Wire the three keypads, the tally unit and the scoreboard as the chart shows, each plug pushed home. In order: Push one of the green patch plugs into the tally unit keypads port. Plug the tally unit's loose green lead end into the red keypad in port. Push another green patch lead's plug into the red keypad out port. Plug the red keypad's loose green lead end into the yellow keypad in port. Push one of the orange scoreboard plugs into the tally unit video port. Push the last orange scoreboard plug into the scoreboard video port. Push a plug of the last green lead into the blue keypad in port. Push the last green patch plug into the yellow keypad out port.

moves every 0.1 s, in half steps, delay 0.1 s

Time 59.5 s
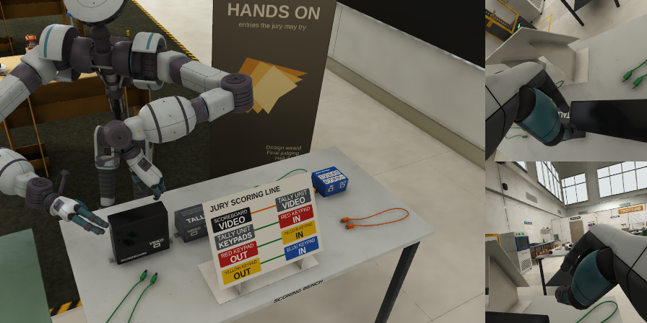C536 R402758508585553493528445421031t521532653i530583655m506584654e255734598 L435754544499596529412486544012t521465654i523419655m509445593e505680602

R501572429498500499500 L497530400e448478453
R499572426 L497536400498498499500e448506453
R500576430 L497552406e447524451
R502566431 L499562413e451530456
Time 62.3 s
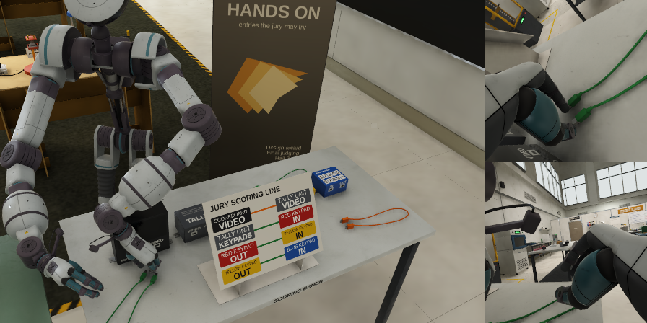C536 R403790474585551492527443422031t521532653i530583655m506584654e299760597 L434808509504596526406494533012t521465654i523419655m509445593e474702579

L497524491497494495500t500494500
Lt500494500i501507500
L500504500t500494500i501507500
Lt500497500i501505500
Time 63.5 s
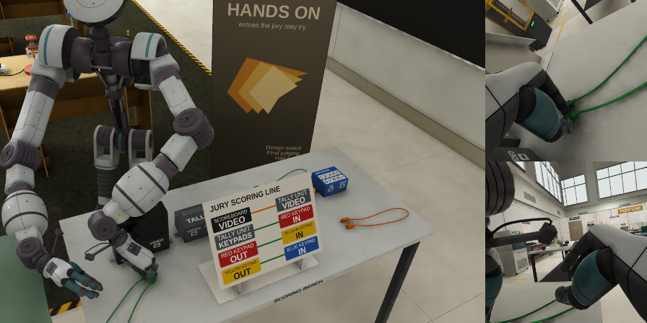C536 R403791474585551492527443422031t521532653i530583655m506584654e299760597 L434810505509597524405501532000t521456653i524428655m509446587e470704577

L552498488499540502500t501493498i501507498m500500496e549474525
L553498486499542502500t501491497i501508497m500500496
L553498486500540500500t502490497i502509497m500499497
L552500488500540500500t502489497i502511497m500499498
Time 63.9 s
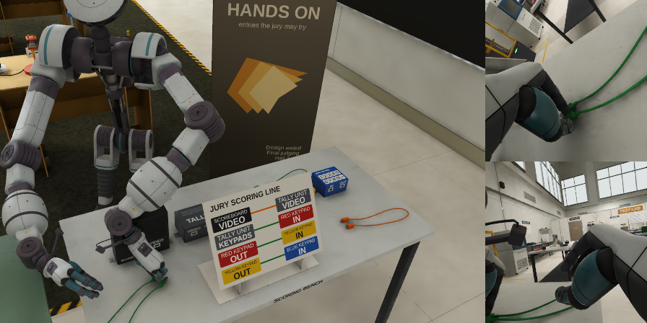C536 R403790474585551492527443422031t521532653i530583655m506584654e299760597 L444810502515597522417500556000t521457653i524428655m509446582e480699582

L550500489500538500500i502512496
L546502490499534502500t502489497m500499499
L537508491499528502500e533492522
L523518495498518499500
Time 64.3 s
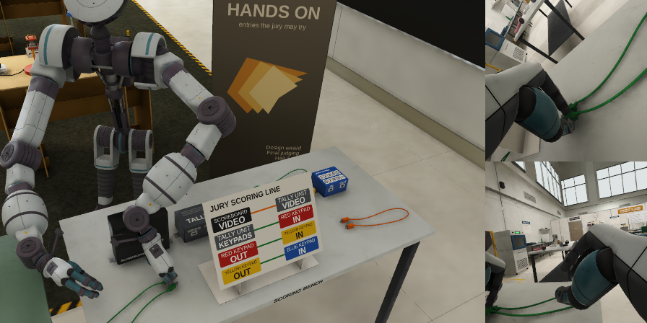C536 R403790474585551492527443422031t521532653i530583655m506584654e299760597 L455809499520596517437500578000t521457653i525429655m509444579e489697588

L509522497498508499500t501491497i501509497
L501516498t500497499i500503499
Lt500501500i500499500
hold
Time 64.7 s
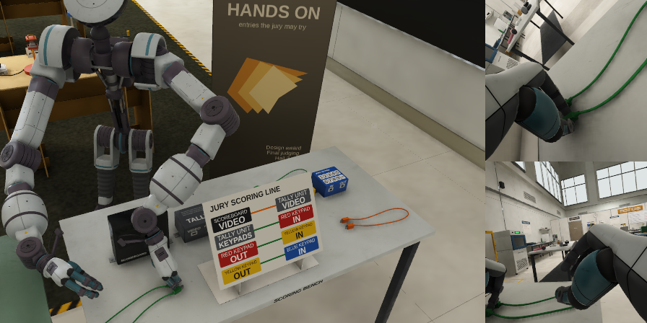C536 R403791474585551492527443422031t521532653i530583655m506584654e299761597 L458813499522596515444500583000t521457653i524429655m509444579e491698589

Li500499500
Lt500501500i500499500
Lt501503500i500497500
Lt500507500i499491500m500500502
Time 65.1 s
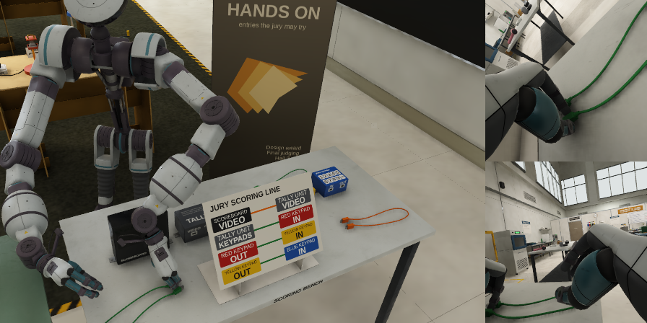C536 R403790474585551492527443422031t521532653i530583655m506584654e299761597 L458813498522597514444500583003t521459653i524427655m509444579e491698589

Li499490500m500503506
Lt500503500i498490500m500504507
Li499493500m500500506
Lt501499500i499496500m500500505
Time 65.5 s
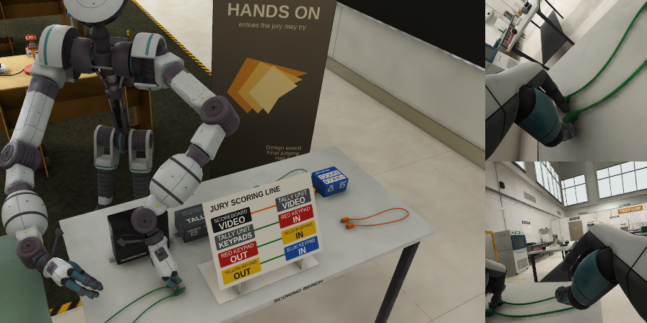C536 R403790474585551492527443422031t521532653i530583655m506584654e299761597 L458813499522597514444500583012t521465653i523419654m509447584e491698589

Lt501496499i500502500m499499506
Lt501492498i501508499m500500502
L500498500t501492498i501509498m500500496
L502482501499500502500t500496499i500505499m500500496
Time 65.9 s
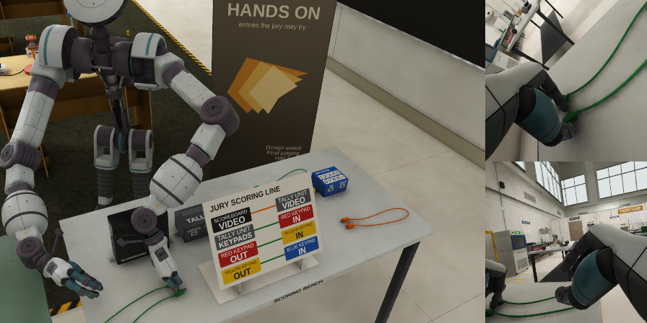C536 R403790474585551492527443422031t521532653i530583655m506584654e299761597 L458813498522597514444500583009t522462652i523418654m509446590e491698589

L504464501496500505500t500498500i500502500m500500496
L511462506490500511500t500498500i500502500m500500496
L517478512485500520500t499506502i499495502m500499507
L522490516480502527500t499507502i499495502m500500505e564496561
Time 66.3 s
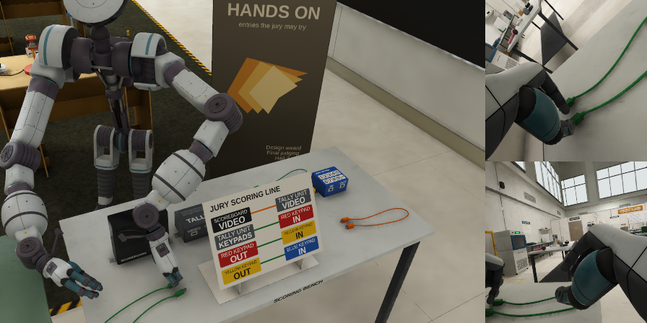C536 R403790474585551492527443422031t521532653i530583655m506584654e299760597 L459808499518598511444501583001t522457652i524424653m509446585e495695592

L524496516477502530500e568502569
L524498516475502532500t500503500m500500503e568508575
L525502519474500534500e565516578
L526500517474500534500e560518579
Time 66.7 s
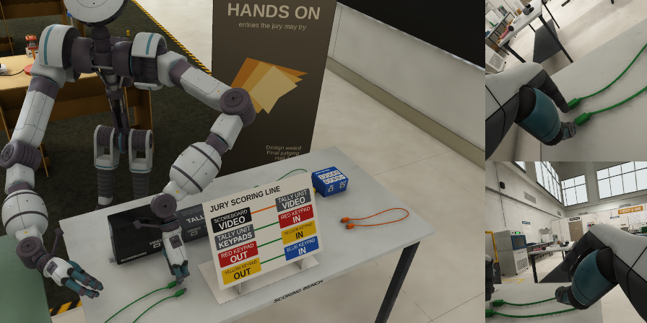C536 R403790474585551492527443422031t521532653i530583655m506584654e299760597 L462806501499600497444502583010t521464653i523419655m509446590e508696605

L524498516474502534500e553518575
L522506518477502530500
L520504515478502527500
L517498512482500523500
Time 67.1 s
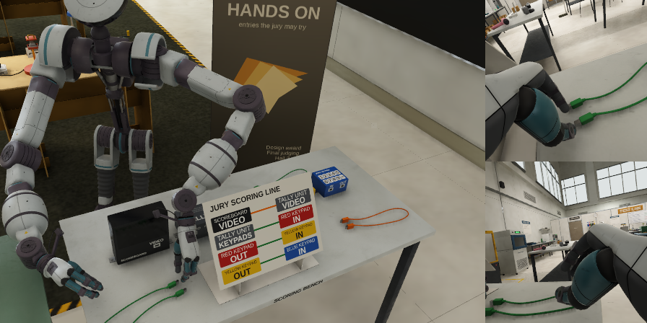C536 R403791474585552492527444422031t521532653i530583655m506584654e299761597 L466806504478596481444504583011t521464653i523419655m509446593e519699619

L515502511483500520500
L512504508486500516500
L509504505489500513500
L506500502493500508500
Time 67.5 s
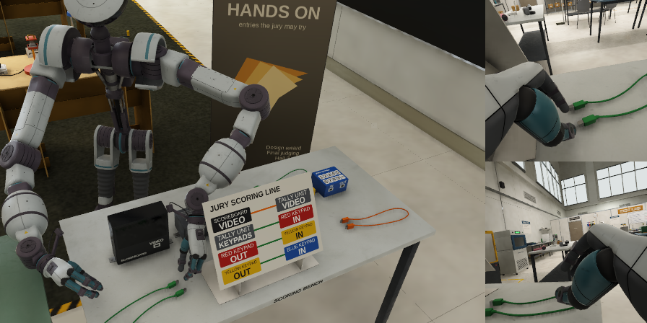C536 R403791474585551492527443422031t521532653i530583655m506584654e299761597 L468806506465589470444505583011t521464653i523419655m509446593e524703628

hold
hold
hold
hold
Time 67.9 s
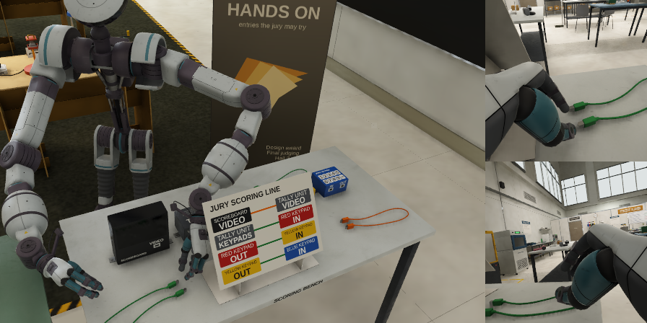C536 R403790474585551492527443422031t521532653i530583655m506584654e299760597 L469806506462587468444506582011t521464653i523419655m509446593e525704630

L491510495502498501500
L480518489501494503500
L472524482499492502500
L472524482500492500500
L474522483500494500500e479512468
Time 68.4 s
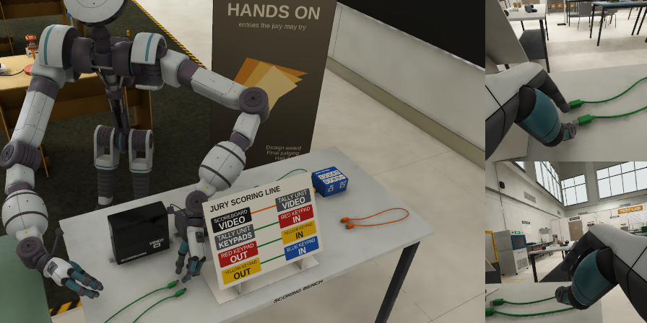C536 R403790474585551492527443422031t521532653i530583655m506584654e299761597 L466808504462586468442505581011t521464653i523419655m509446593e523706626

L479522487500496500500t500498500i500504499
L487518489t500495500i501507500
L491516495500498500500i501506500
L496512499t500496500i501505500
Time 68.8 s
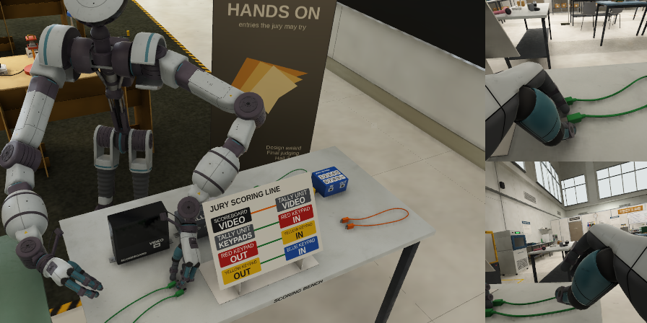C536 R403790474585551492527443422031t521532653i530583655m506584654e299760597 L461812501463586466439505579007t522462653i523423655m509446593e519708621

Lt499496500i501506500
Lt499497500i501506500
Lt499501500i500502499
Lt499496499i500505498m500500499
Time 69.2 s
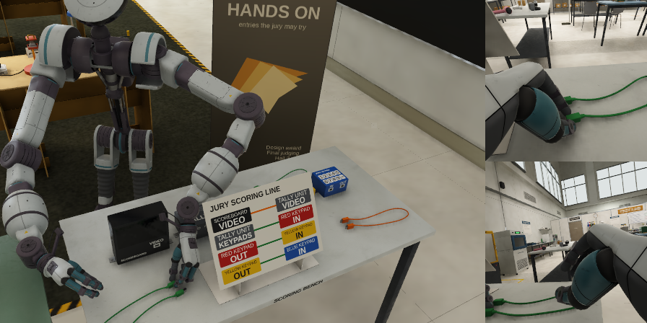C536 R403790475585551492527443422031t521532653i530583655m506584654e299760597 L461813501463586466438504578001t523459653i524428656m509446593e519709621

L499508497t499492497i501509496m500501496
L499498497t500489497i502511496
R501498498 L499482497502500501500m500500496
R508488501497502503500 L497462503506498502500t500489497m500500496
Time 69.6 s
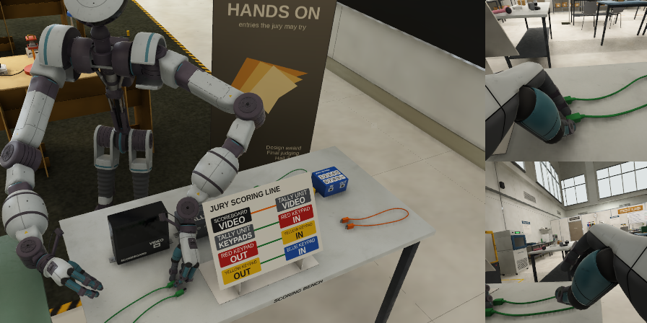C536 R403791474585551492527443422031t521532653i530583655m506584654e299760597 L461813501463586466438504579000t523458653i524430654m509447590e519709621

R515474507496504505500 L495442509511498504500t500493498i501507498m500500496e510458508
R523464514494506506500 L491438520519498506500t500496499i500504499m500500496e509450505
R524462516493508508500 L488440523527498509500t501495499m500500496
R530458518493508508500 L484444524532496513500t501494498i501506498
